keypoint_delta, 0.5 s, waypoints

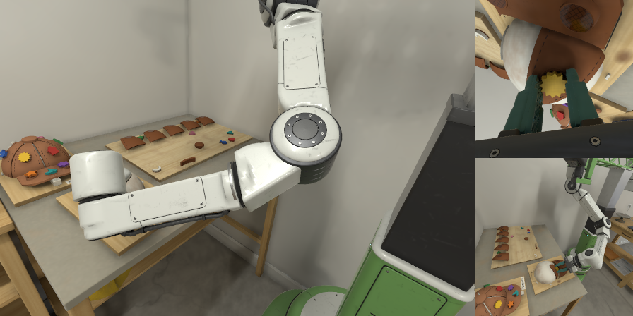R -282 372 475, -33 66 67, -42 53 -73, 29. Base. Camera 1304, 4 47 88, 100 -8 0

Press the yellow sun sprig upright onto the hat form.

R500499501505496507495507488 B500500500
